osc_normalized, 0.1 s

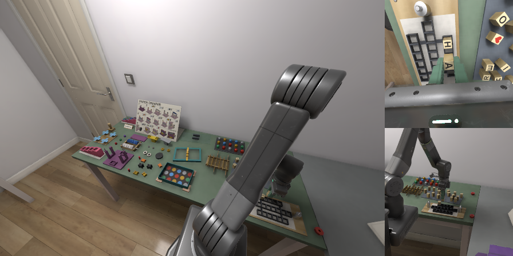R 354 -239 86, 0 0 -100, 100 1 0, 17. Base. Camera -87 28 751, 75 27 -60, 34 -94 0

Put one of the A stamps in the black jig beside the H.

[-0.001, 0.003, -0.001, 0.000, 0.000, 0.000, 1.00, 0.000, 0.000, 0.000]
